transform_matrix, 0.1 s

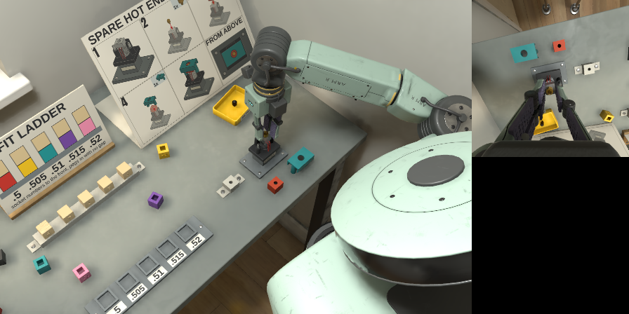R 607 -116 914, 0 0 -100, 2 100 0, 19. Base. Camera 8 360 1919, 47 -31 -82, -55 -83 0
matrix: -1.000 0.017 -0.003 0.607 0.017 1.000 0.004 -0.116 0.003 0.004 -1.000 0.914; gripper: 0.019
base: 0.000 0.000 0.000

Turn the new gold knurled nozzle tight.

matrix: -0.870 -0.493 0.000 0.607 -0.493 0.870 0.001 -0.117 -0.001 0.001 -1.000 0.914
